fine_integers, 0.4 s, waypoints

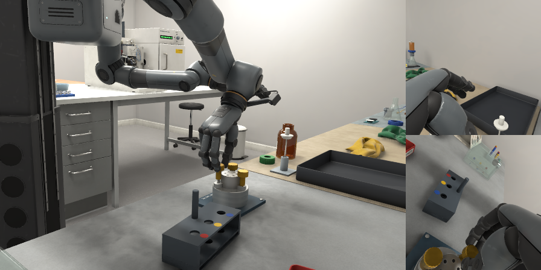R 415 -205 105, 0 0 -100, -71 -71 0, 18, tips 17 29 123, 25 64 124, 6 63 124, -13 42 58. L 541 152 216, 43 -64 -64, -90 -29 -32, 96, tips 17 13 122, 29 -106 123, 6 -107 125, -18 -107 121. Base. Camera 342 -972 337, 4 98 -21, 100 -3 4
41484,-20481,10458,-28979,12048,4,1767,1682,2936,12330,2503,6367,12429,560,6337,12428,-1348,4232,5797,54150,15200,21560,20189,-17194,12045,9600,1684,1263,12196,2906,-10595,12350,560,-10687,12460,-1799,-10704,12098,0,0,0

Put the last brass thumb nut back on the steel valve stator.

41458,-20537,9576,-28977,12046,-7,228,1785,3813,12081,2502,5856,12329,560,5853,12264,-1335,4255,5758,54142,15198,21566,20186,-17194,12049,9600,1683,1261,12197,2905,-10594,12350,560,-10686,12460,-1800,-10705,12098,3,0,0
